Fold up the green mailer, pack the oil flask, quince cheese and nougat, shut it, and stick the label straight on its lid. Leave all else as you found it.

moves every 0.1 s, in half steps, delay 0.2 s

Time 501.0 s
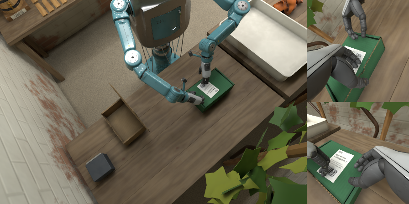C568 R540760360528577558579516441029t515525624i521569625m504568625e452704389 L548762391490599514477484596043t515484625i521423625m505427625e597706462

L456510455m499494502
L488510458i501496501m500492502
Rm498514504 L520510458i501495501m500492502
Rm498514504 L538510456i501494501m500491502
L543510457i501494501m500490502
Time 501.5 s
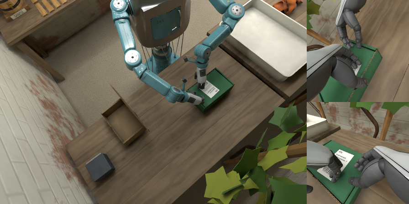C568 R539760360528577558579516441029t515525624i521569625m504569625e452704389 L541762381490598515477483596041t515483625i521427625m504428625e589705454

L545510458m500490502
L545512458i500494500m500490502
L545512456m500490502
L541512459m500490502
L529512474m500489502
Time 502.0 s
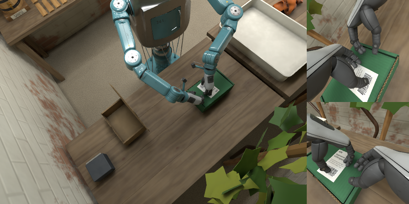C568 R539760360528577558579516441030t515525624i521569625m504570625e452704389 L551761371489598515478483596043t515483625i522424626m504425625e586704451

Rm497513504 Li499496500m499489502
L508514498
hold
R498514501t500497500i500503500m497516504 L506508500t500503500i500495500m499486502
R496480499t500491500i500509500m497523502 L506476500t500508500i500489500m499479502e508478499
R492440501t500486500i500514500m497531500 L508438504m499479501
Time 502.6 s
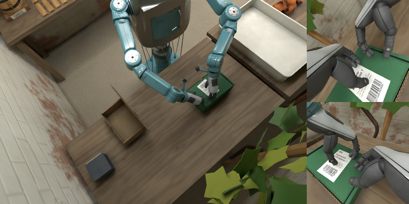C568 R539760360528577558579516441030t515525624i521569625m504570625e452704389 L555761366490598514478484596046t515483624i521421625m504424625e583704449

R476412504t500486500i500513500m499525497 L511416522i500497500m500493500
R455410510m502500498e433438482 L515418546i500502500m501507499
R439422513i500504500m503489499e420442486 L520434563m501510499
R428432513m502487500 L525448570i500502500m501508499
R423438515m501493500 L527454575
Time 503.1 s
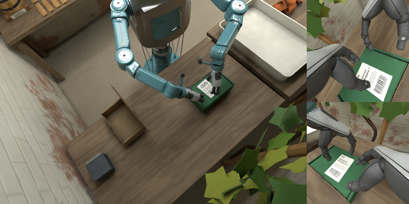C568 R534745361527577558579517441067t515510624i521584625m502599625e442693385 L558746371490598515477483596066t515491625i521412625m504406626e590696453

R427440515 L526452580m500502500
R455462510 L526452580
R484488503 L526458574e542472558
L519474544e524480536
L507492516
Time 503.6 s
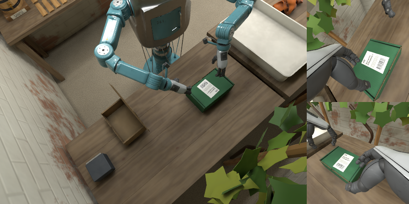C568 R517729365527577557579517441062t515508624i521585625m504586625e421684386 L564732391490598515477483596062t515491624i521414625m504415625e605691467

hold
hold
hold
hold
hold
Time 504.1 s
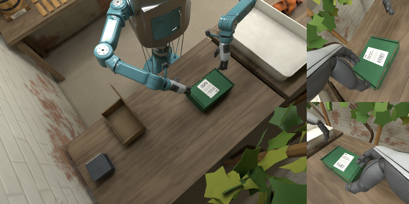C568 R516729365526577558579517441062t515508624i521585625m504586625e421684386 L566729397489598516477482596062t515491624i521414625m504415625e609689472

hold
hold
hold
hold
hold
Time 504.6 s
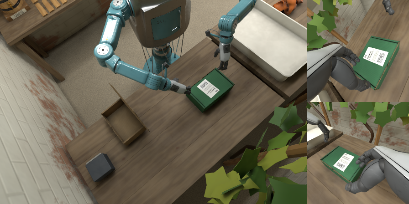C568 R517729365526577558579517441062t515508624i521585625m504586625e421684386 L567729397489598516477482596062t515491624i521414625m504415625e608689472

hold
hold
hold
hold
hold
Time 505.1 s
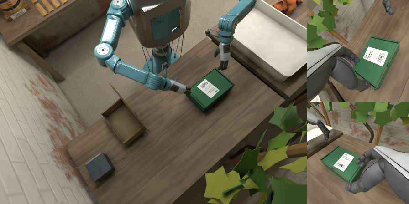C568 R517729365526577558579517441062t515508624i521585625m504586625e421684386 L567729397489598516477482596062t515491624i521414625m504415625e608689472

done
